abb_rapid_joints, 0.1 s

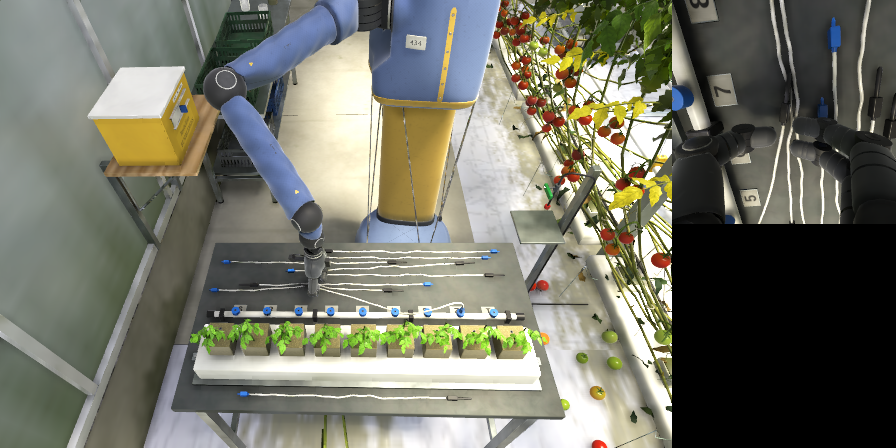R joints 86 40 -121 91 -56 -4 -37, 760 -310 817, 0 0 -100, -100 4 0, 17, tips 0 -20 158, 15 19 160, -15 19 160. Torso joints 859. Base. Camera 1507 -84 2056, -63 -13 -77, -15 99 -4
MoveAbsJ [86.2,40.3,-120.9,91.5,-56.4,-4.0,-36.8], vmax, fine, tool0;
g_MoveTo 16.8;
Set_thumb [0.0,-20.5,158.2];
Set_index [15.2,18.8,159.7];
Set_middle [-15.2,18.9,159.7];
Set_torso [858.6];
Set_base [0.0,0.0,0.0];

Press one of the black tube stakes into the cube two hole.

MoveAbsJ [85.5,39.7,-121.6,90.4,-55.4,-4.1,-34.6], vmax, fine, tool0;
g_MoveTo 16.5;
Set_thumb [0.0,-20.3,158.2];
Set_index [15.2,18.8,159.4];
Set_middle [-15.2,18.7,159.5];
Set_torso [857.6];
Set_base [0.0,0.1,0.0];
